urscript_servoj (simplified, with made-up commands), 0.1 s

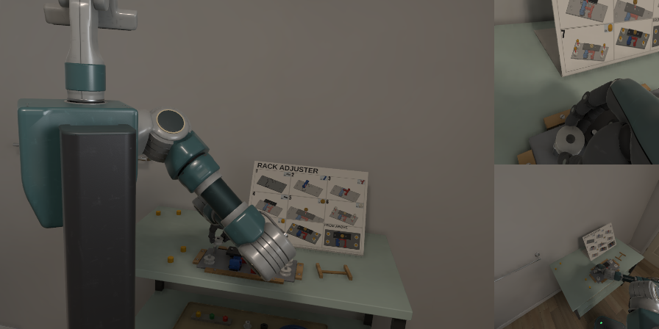R joints -44 29 25 132 0 -69 100, 302 -432 927, 44 5 -90, 12 -99 1, 28, tips 15 23 125, 24 66 126, 7 66 125, -10 41 60, -21 40 54. Torso joints 815. Base. Camera -828 109 1478, 85 -47 -23, -47 -88 7
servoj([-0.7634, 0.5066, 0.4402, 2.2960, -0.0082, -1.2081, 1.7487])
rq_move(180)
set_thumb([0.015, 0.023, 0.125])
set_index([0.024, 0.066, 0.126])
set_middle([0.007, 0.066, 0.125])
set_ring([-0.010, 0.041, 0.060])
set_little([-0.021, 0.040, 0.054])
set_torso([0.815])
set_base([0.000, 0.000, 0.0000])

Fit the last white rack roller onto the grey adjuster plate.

servoj([-0.6989, 0.5118, 0.3710, 2.2464, -0.0705, -1.2241, 1.7434])
rq_move(220)
set_thumb([0.016, 0.029, 0.124])
set_index([0.023, 0.062, 0.125])
set_middle([0.007, 0.064, 0.125])
set_little([-0.021, 0.040, 0.055])
